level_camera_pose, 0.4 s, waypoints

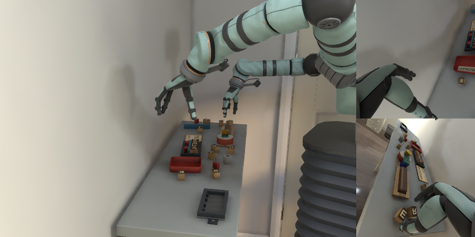R 220 456 1617, 0 100 0, -71 0 -71, 34, tips 13 7 105, 12 72 106, 5 37 62. L -1 280 989, 0 100 0, 83 0 -56, 81, tips 13 10 103, 18 -89 104, 3 -90 105. Base. Camera 513, 0 28 96, 100 0 0
R555614654500600500429500429034t500500500i500500500m500500500 L500570497500600500583500444081t500500500i500500500m500500500 B500500500

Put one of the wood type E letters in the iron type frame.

R555621654500600500429500429025t500508500i500494500
